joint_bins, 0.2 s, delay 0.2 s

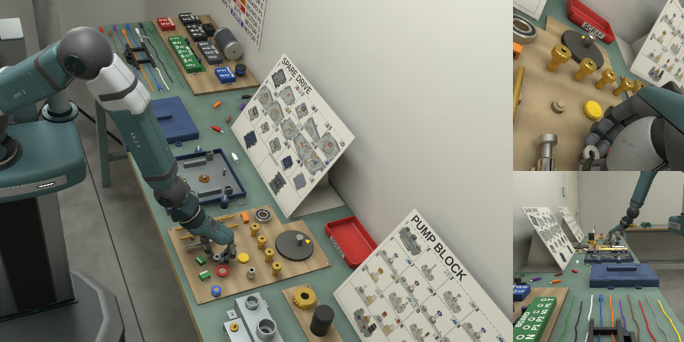R joints -56 43 114 -16 0, 359 466 19, 2 2 -100, 56 83 3, 12, tips 15 34 124, 23 61 125, 6 61 125. Torso joints 677. Base. Camera 1154 91 1109, -65 36 -67, 39 91 12

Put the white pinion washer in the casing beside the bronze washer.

118 117 132 135 128 0 128 128 128 128 128 128 128 128 128 128 128 128 128
